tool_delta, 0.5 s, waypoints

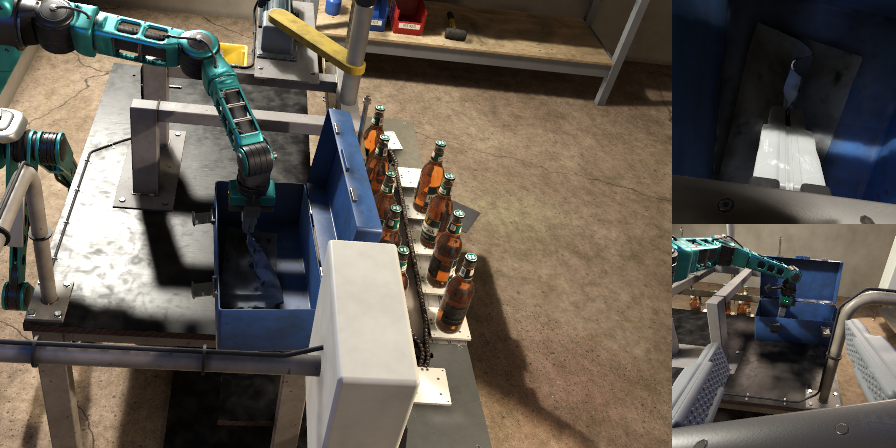R -752 770 1176, 99 7 13, 15 -26 -95, 94. L -40 1089 1269, -2 98 18, 99 0 14, 2. Camera 1177, 9 64 76, 99 -14 0

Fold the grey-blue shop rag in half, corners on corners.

L509517525499500500499
